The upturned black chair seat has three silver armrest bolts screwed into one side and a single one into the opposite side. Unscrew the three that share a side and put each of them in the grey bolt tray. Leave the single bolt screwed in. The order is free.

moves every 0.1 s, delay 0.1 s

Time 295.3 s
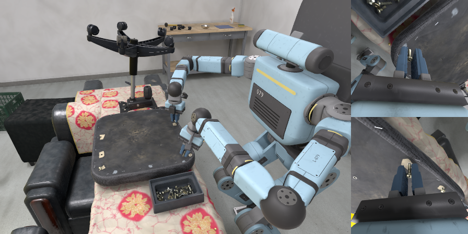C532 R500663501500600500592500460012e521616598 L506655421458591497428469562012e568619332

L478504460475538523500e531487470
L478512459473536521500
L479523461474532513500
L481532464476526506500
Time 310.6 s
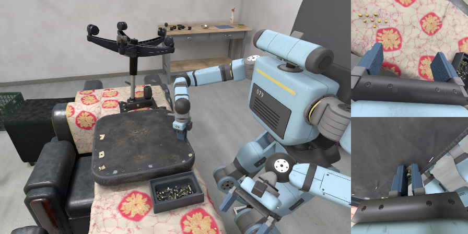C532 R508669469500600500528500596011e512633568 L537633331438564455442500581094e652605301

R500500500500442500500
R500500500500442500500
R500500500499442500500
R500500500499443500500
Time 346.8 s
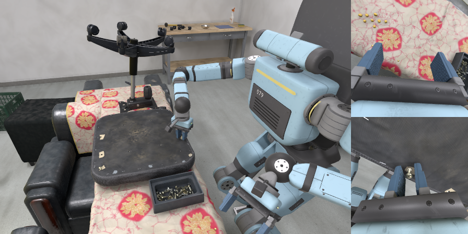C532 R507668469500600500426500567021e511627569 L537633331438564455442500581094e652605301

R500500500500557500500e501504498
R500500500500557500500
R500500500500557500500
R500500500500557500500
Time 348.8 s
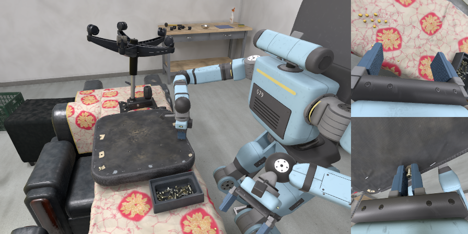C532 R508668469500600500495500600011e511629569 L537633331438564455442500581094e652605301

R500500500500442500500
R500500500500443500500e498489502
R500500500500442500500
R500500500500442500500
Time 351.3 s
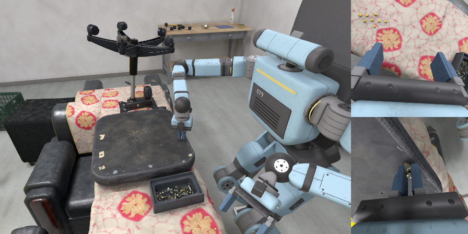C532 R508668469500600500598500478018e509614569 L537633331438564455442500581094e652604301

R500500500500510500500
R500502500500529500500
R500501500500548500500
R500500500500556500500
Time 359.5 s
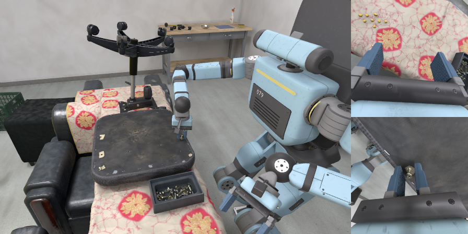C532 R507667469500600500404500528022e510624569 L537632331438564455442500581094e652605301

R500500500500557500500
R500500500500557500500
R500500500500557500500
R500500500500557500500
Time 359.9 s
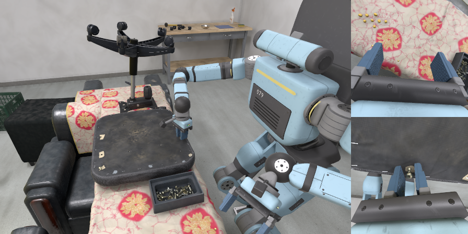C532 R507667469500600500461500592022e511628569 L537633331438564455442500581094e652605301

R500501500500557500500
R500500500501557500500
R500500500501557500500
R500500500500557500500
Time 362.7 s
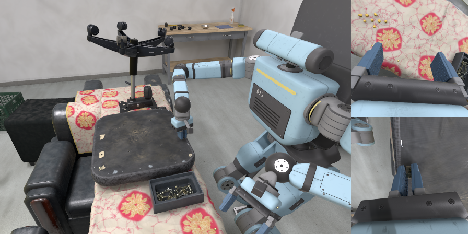C532 R508667469500600500425500434011e510620569 L537633331438564455442500581094e652605301

R500500500500442500500
R500499500500442500500
R500499500500442500500
R500499500500442500500
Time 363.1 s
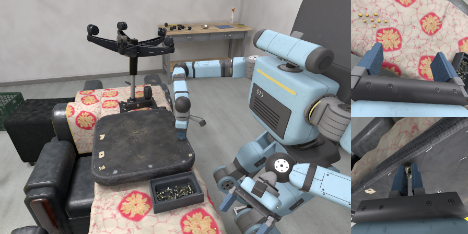C532 R508667469500600500506500400011e509617569 L537633331438564455442500581094e652605301

R500498500500443500500e499491500
R500498500500443500500
R500498500500442500500
R500498500500446500500
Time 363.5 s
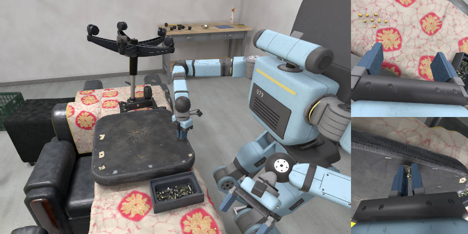C532 R508667469500600500581500442011e509614569 L537633331438564455442500581094e652605301

R500498500500467500500
R500498500500489500500
hold
hold
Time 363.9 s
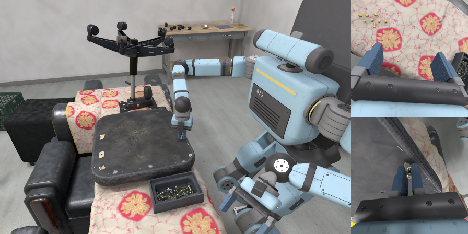C532 R508667469500600500598500479011e509614569 L537633331438564455442500581094e652605301

R500499500500504500510
R500500500500511500500
R500500500500530500500
R500500500500548500500
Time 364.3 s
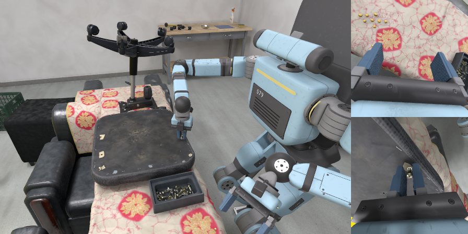C532 R508667469500600500594500465021e509614569 L537632331438564455442500581094e652605301

R500501500500556500500
R500501500500557500500e500501500
R500500500500557500500
R500499500500557500500
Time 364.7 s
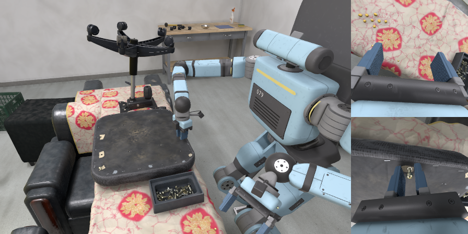C532 R508667469500600500535500406021e509616569 L537633331438564455442500581094e652605301

R500500500500557500500
R500501500500557500500
R500501500500557500500
R500500500500557500500
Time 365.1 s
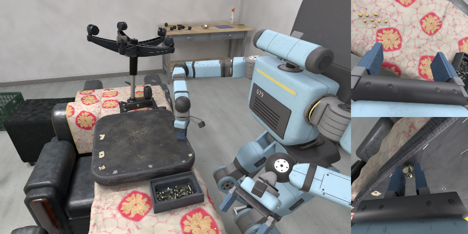C532 R508667469500600500449500414021e509619569 L537633331438564455442500581094e652605301

R500499500500557500500
R500500500500557500500
R500500500500557500500
R500500500500556500500
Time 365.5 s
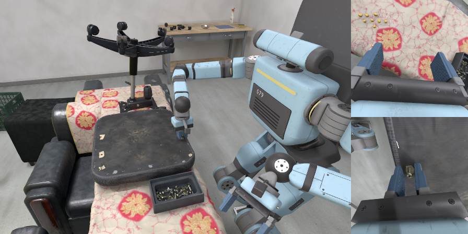C532 R507667469500600500401500485021e510622569 L537633331438564455442500581094e652605301

R500501500500557500500
R500500500500557500500
R500500500500557500500
R500500500500557500500e501505499
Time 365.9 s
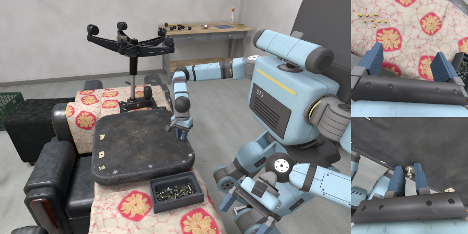C532 R507667469500600500425500567021e511626569 L537633331438564455442500581094e652605301

R500500500501557500500
R500500500501557500500
R500500500500557500500
R500500500500557500500
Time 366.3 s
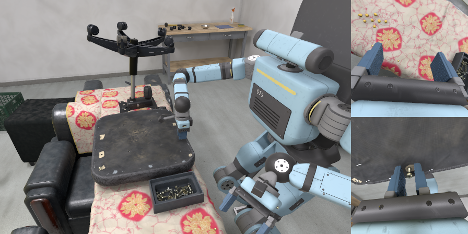C532 R507667469500600500505500600021e511629569 L537633331438564455442500581094e652605301

R500500500500557500500
R500500500500557500500
R500501500501557500500
R500500500500553500479
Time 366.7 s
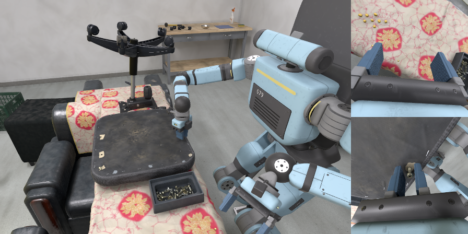C532 R507667469500600500580500559021e513634568 L537633331438564455442500581094e652605301

R501500500500532500500
R500500500500510500500
R500500499500501500500
R500500500500496500500
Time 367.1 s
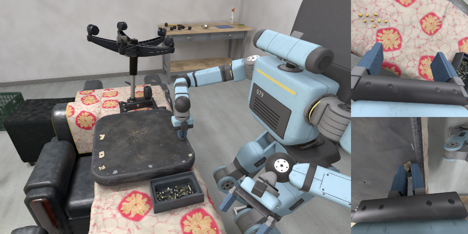C532 R508667469500600500597500524012e513636568 L537632331438564455442500581094e652605301

R500500500500475500500e498491501
R500500500500453500500
R500500500500444500500
R500500500500443500500
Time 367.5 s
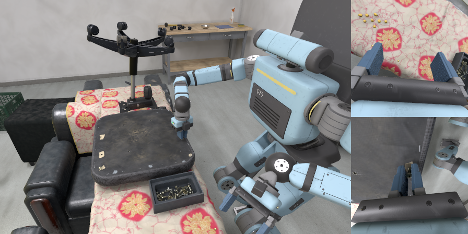C532 R508667469500600500575500567012e512632568 L537633331438564455442500581094e652604301

R500500500500443500500
R500500500500442500500
R500500500500442500500
R500500500500442500500
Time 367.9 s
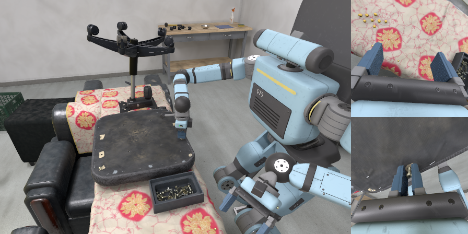C532 R508667469500600500494500600012e511628569 L537633331438564455442500581094e652604301

R500500500500443500500
R500500500500443500500
R500500500500442500500
R500500500499442500500
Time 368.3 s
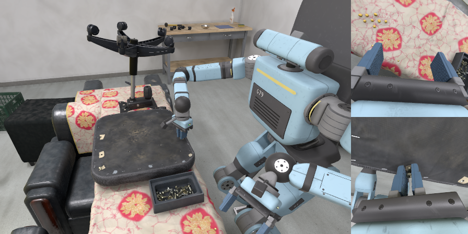C532 R508667469500600500419500558012e510624569 L537633331438564455442500581094e652604301

R500500500499442500500
R500500500500442500500e498490500
R500500500500442500500
R500500500500443500500
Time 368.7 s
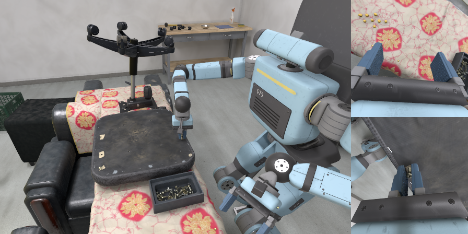C532 R508667469500600500404500472012e510621569 L537633331438564455442500581094e652605301

R500500500500443500500
R500500500500442500500
R500500500500442500500
R499500500500442500500
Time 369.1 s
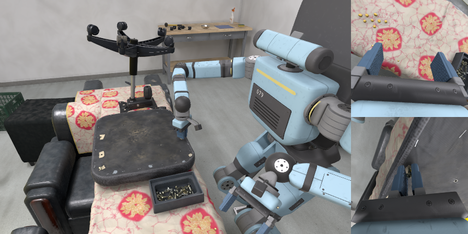C532 R508667469500600500461500408012e509618569 L537632331438564455442500581094e652605301

R499500500500442500500
R499499500500443500500
R499499500500443500500e499491499
R500499500500442501500
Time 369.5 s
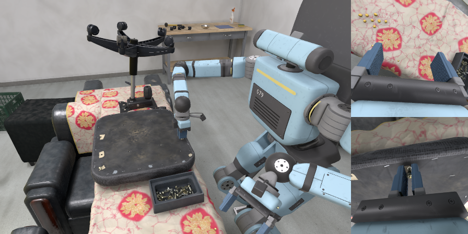C532 R508667469501600500548500412012e509615569 L537633331438564455442500581094e652604301

R500498500500442501500
R500498500500447500500
R500498500500467500500
R500498500500489500500
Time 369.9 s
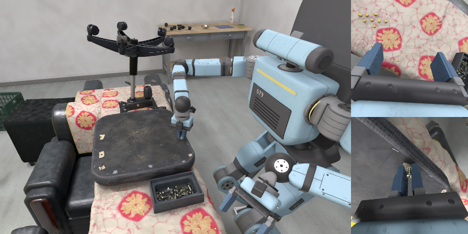C532 R508667469500600500597500474012e509614569 L537633331438564455442500581094e652604301

hold
R500498499500500500500
R500498499500501500510
R500499500500504500500
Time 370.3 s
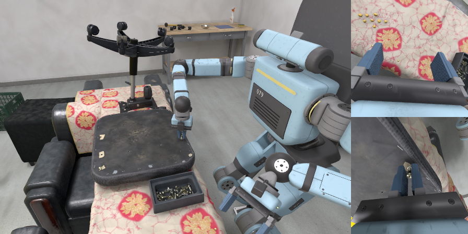C532 R508667469500600500598500478013e509614569 L537632331438564455442500581094e652604301

R500500500500511500500
R500502500500529500500
R500502500500548500500
R500501500500556500500
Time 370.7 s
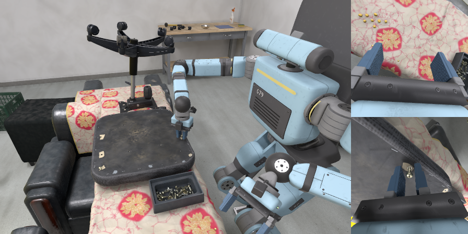C532 R508667469500600500579500439022e509615569 L537633331438564455442500581094e652604301

R500500500500557500500
R500500500500557500500e500501500
R500500500500557500500
R500500500500557500500
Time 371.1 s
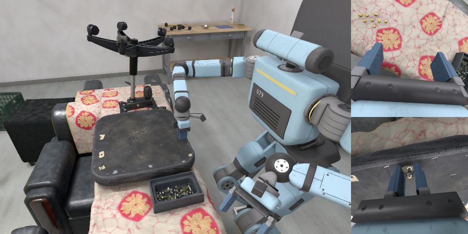C532 R508667469500600500502500400022e509616569 L537633331438564455442500581094e652605301

R500500500500557500500
R500500500500557500500
R500500500500557500500
R500500500500557500500
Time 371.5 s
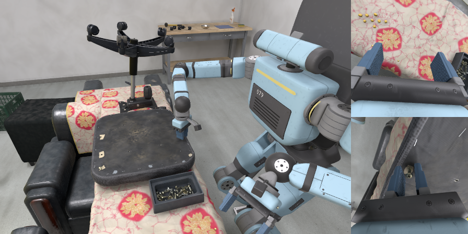C532 R508667469500600500424500435022e510619569 L537633331438564455442500581094e652605301

R500500500500557500500
R500500500500557500500
R500500500500557500500
R500500500500557500500
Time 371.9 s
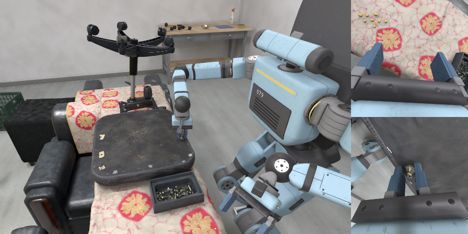C532 R507667469500600500402500518022e510623569 L537633331438564455442500581094e652605301

R500500500500556500500
R500500500500557500500
R500501500501557500500e501505499
R500500500501557500500
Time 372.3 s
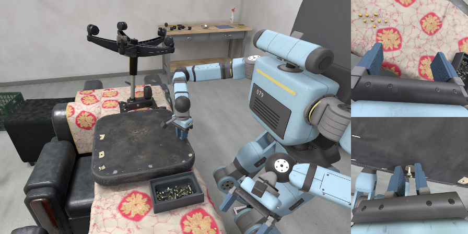C532 R507667469500600500451500587022e511626569 L537632331438564455442500581094e652605301

R500500500500557500500
R500500500500557500500
R500500500500557500500
R500500500500557500500
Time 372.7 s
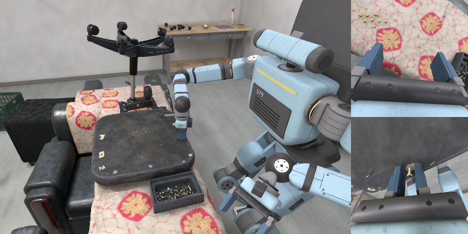C532 R507667469500600500537500593022e512630568 L537633331438564455442500581094e652604301

R500500500500557500500
R500500500500557500500
R500500500500553500479e502508499
R501501500500532500500
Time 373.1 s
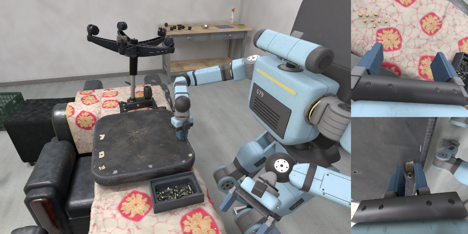C532 R507667469500600500595500532022e513635568 L537633331438564455442500581094e652604301

R500500500500510500500
hold
R500500500501496500500
R500500500501475500500
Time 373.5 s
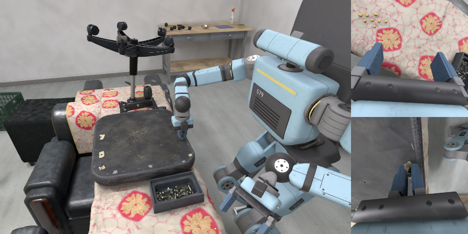C532 R508667469500600500597500526012e513635568 L537632331438564455442500581094e652604301

R500500500500453500500
R500500500500444500500
R500500500500443500500
R500500500500442500500
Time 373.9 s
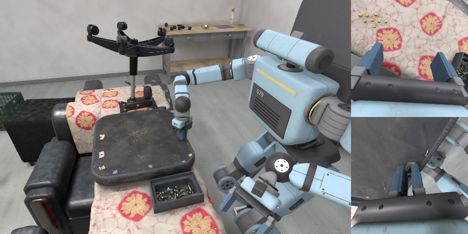C532 R508667469500600500549500587012e512631568 L537632331438564455442500581094e652604301

R500500500500442500500
R500500500500442500500
R500500500500442500500
R500500500500443500500
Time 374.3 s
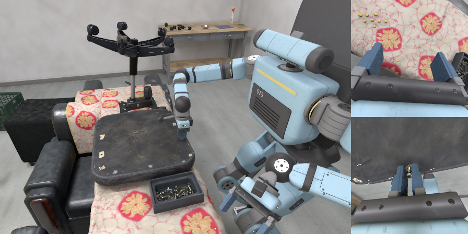C532 R508667469500600500462500592012e511627569 L537633331438564455442500581094e652604301

R500500500500443500500e498489501
R500500500500442500500
R500500500500442500500
R500500500500442500500
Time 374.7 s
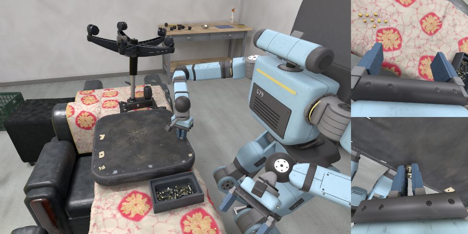C532 R508667469500600500404500528012e510623569 L537633331438564455442500581094e652604301

R500500500500442500500
R500500500500442500500
R500500500500442500500
R500500500500443500500
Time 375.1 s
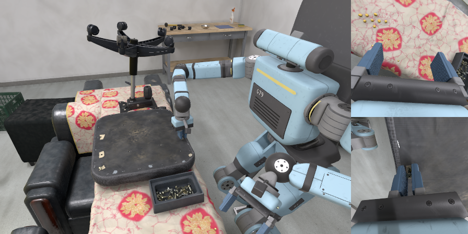C532 R508667469500600500418500442012e510620569 L537633331438564455442500581094e652604301

R500500500500443500500
R500499500500442500500
R500499500500442500500
R500499500500442500500
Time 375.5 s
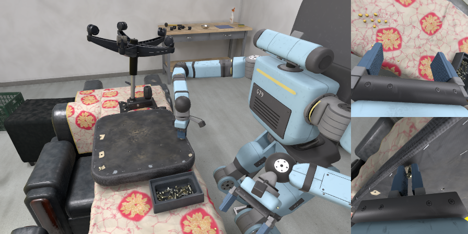C532 R508667469500600500494500400012e509617569 L537633331438564455442500581094e652604301

R500499500500442500500e499492501
R500498500500442500500
R500498500500443500500
R500498500500443500500
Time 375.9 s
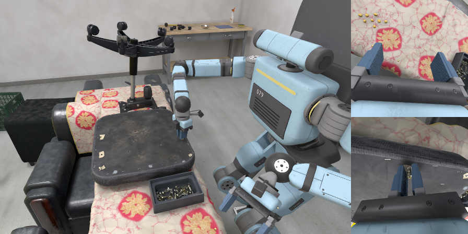C532 R508667469500600500574500433012e509615569 L537633331438564455442500581094e652605301

R500498500500446500500
R500498500500467500500
R500498500500489500500
hold
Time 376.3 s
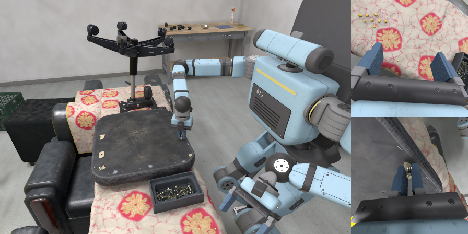C532 R508667469500600500598500479012e509614569 L537633331438564455442500581094e652605301

hold
R500499500500504500510
R500500500500512500500
R500500500500530500500
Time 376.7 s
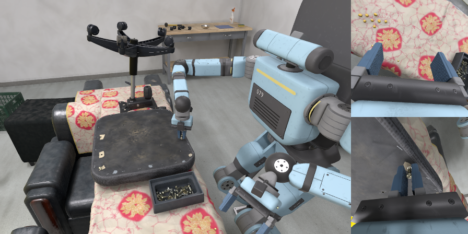C532 R508667469500600500596500471022e509614569 L537632331438564455442500581094e652604301

R500500500500548500500e500501500
R500501500500556500500
R500501500500557500500
R500500500500557500500
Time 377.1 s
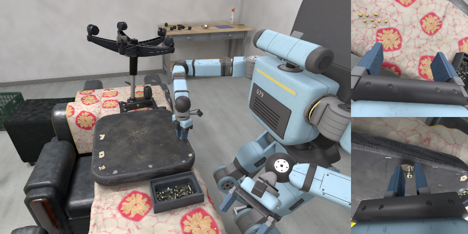C532 R508667469500600500545500411022e509616569 L537633331438564455442500581094e652605301

R500500500500557500500
R500500500500557500500
R500500500500557500500
R500500500500557500500
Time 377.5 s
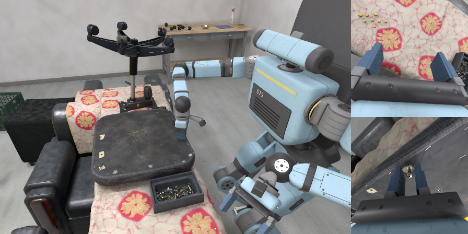C532 R508667469500600500459500409022e509618569 L537633331438564455442500581094e652605301

R500500500500557500500e501504502
R500500500500557500500
R500500500500557500500
R500501500500557500500
